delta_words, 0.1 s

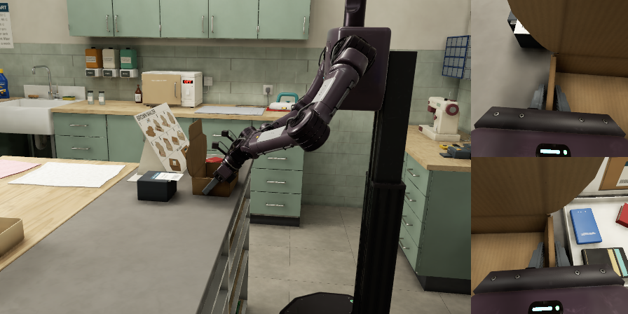R -67 490 1607, -65 75 13, 13 -7 99, 22. L -94 493 1398, -65 76 2, 13 8 99, 20. Base. Camera 517, 0 26 97, 100 -2 0

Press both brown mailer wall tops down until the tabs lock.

R left 1 up 1 away 3 tipnear 1 tipleft 1 close 3 L up 1 tipaway 2 tipleft 1 close 3 B500500500
